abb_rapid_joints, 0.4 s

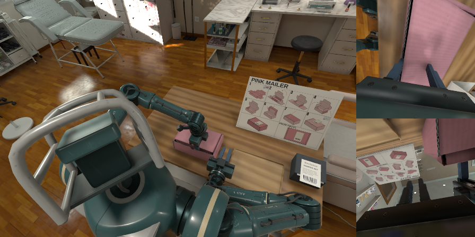R joints 61 51 -116 136 -44 -95 106, 413 -176 136, 100 0 -6, -1 100 -1, 16. L joints 98 7 -109 95 88 -71 -3, 429 -34 96, 15 -1 -99, 99 -2 15, 57. Torso joints 429. Base. Camera -62 -248 897, 56 37 -74, 45 -89 -10
T_ROB_R: MoveAbsJ [61.1,51.4,-115.8,136.2,-44.3,-95.3,106.3], vmax, fine, tool0;
T_ROB_R: g_MoveTo 16.3;
T_ROB_L: MoveAbsJ [98.4,7.4,-108.8,95.3,88.0,-70.8,-2.6], vmax, fine, tool0;
T_ROB_L: g_MoveTo 57.4;
Set_torso [428.7];
Set_base [0.0,0.0,0.0];

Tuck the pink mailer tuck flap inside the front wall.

T_ROB_R: MoveAbsJ [61.4,51.4,-115.6,136.0,-43.7,-94.9,106.4], vmax, fine, tool0;
T_ROB_L: MoveAbsJ [94.3,6.7,-107.3,86.7,96.2,-73.9,-12.5], vmax, fine, tool0;
T_ROB_L: g_MoveTo 49.7;
Set_torso [427.8];
Set_base [0.1,0.0,0.0];
